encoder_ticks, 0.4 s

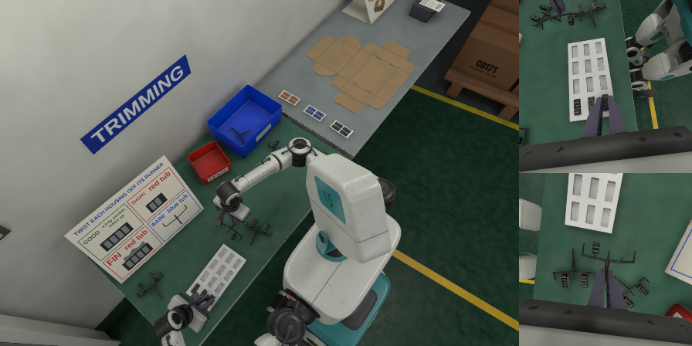R joints 81 4 -80 84 80 -98 -18, 436 42 858, 0 0 -100, 99 10 0, 6. L joints 103 96 -113 120 109 -69 112, 323 324 842, 3 -47 -88, -100 -6 0, 13. Torso joints 303. Base. Camera 22 319 2141, 33 -34 -88, -77 -63 -4
2964,2097,1134,3004,2956,934,1848,6,3216,3143,762,3418,3294,1258,3321,13,303,0,0,2048

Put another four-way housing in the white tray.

2964,2097,1134,3004,2956,934,1848,0,3198,3134,748,3412,3286,1287,3312,0,303,0,0,2048
